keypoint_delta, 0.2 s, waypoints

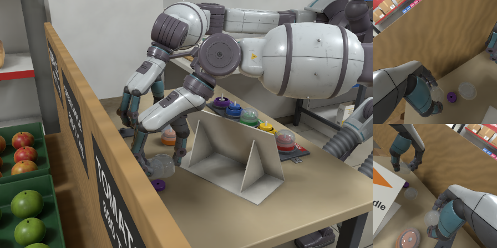R -109 397 863, -1 100 0, -69 -1 -73, 46, tips 22 23 153, 30 91 155, 5 89 154. L -49 389 639, -1 100 0, 91 1 41, 46, tips 22 -23 153, 30 -90 155, 5 -90 154. Base. Camera 477, 1 43 90, 100 -1 0

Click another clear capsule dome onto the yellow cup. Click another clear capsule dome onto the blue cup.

R529478541491500491514500509t501518497i500488498m500494498 L489465541487500492513500508t502482497i500510498m500506499 B500500500
